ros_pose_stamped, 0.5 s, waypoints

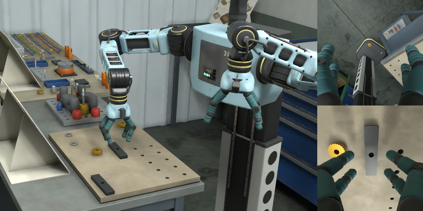R 378 -221 76, 0 0 -100, -96 29 0, 52, tips 18 -34 131, 19 34 131, -19 34 131, -19 -34 131. L 434 317 334, 0 0 -100, 57 -82 0, 112, tips 19 66 131, 19 -66 131, -19 -66 131, -19 66 131. Base. Camera 1463 1096 831, -65 -67 -35, -73 68 5
right_pose: {position: {x: 0.3779, y: -0.2211, z: 0.0759}, orientation: {x: -0.597, y: 0.802, z: -0.001, w: 0.001}}
right_gripper: {position: 0.0516}
right_thumb: {thumb_x: 0.0183, thumb_y: -0.0336, thumb_z: 0.1307}
right_index: {index_x: 0.0186, index_y: 0.0342, index_z: 0.1307}
right_middle: {middle_x: -0.0186, middle_y: 0.0338, middle_z: 0.1313}
right_ring: {ring_x: -0.0186, ring_y: -0.0336, ring_z: 0.1311}
left_pose: {position: {x: 0.4337, y: 0.3174, z: 0.3338}, orientation: {x: 0.955, y: 0.297, z: 0.000, w: 0.000}}
left_gripper: {position: 0.1117}
left_thumb: {thumb_x: 0.0186, thumb_y: 0.0661, thumb_z: 0.1310}
left_index: {index_x: 0.0186, index_y: -0.0661, index_z: 0.1310}
left_middle: {middle_x: -0.0186, middle_y: -0.0661, middle_z: 0.1310}
left_ring: {ring_x: -0.0186, ring_y: 0.0661, ring_z: 0.1310}
base: {forward: 0.0000, left: 0.0000, turn_left: 0.000}

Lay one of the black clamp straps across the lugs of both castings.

right_pose: {position: {x: 0.3777, y: -0.2195, z: 0.0694}, orientation: {x: -0.596, y: 0.803, z: -0.001, w: 0.004}}
right_gripper: {position: 0.0511}
right_thumb: {thumb_x: 0.0185, thumb_y: -0.0337, thumb_z: 0.1305}
right_index: {index_x: 0.0186, index_y: 0.0338, index_z: 0.1307}
right_middle: {middle_x: -0.0186, middle_y: 0.0337, middle_z: 0.1314}
right_ring: {ring_x: -0.0186, ring_y: -0.0337, ring_z: 0.1312}
left_pose: {position: {x: 0.4335, y: 0.3171, z: 0.3340}, orientation: {x: 0.955, y: 0.297, z: -0.001, w: 0.001}}
base: {forward: 0.0000, left: 0.0001, turn_left: 0.000}
